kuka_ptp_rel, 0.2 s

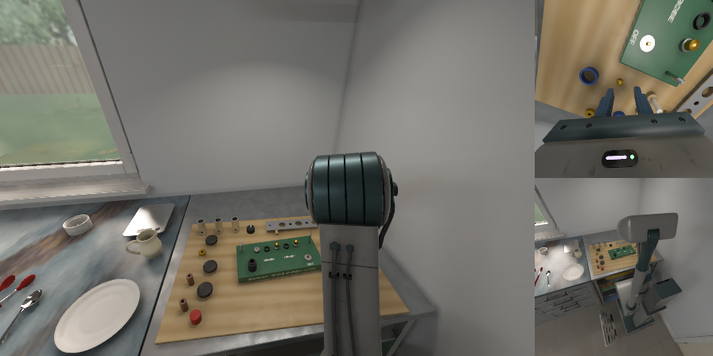R joints -8 21 -36 111 16 52 23, 476 -167 988, 1 1 -100, 86 51 1, 36. Torso joints 500. Base. Camera 14 137 1539, 87 -13 -48, -14 -99 0

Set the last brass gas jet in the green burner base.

PTP_REL {A1 2.38, A2 1.69, A3 1.67, A4 1.44, A5 1.33, A6 -3.00, A7 -6.24}
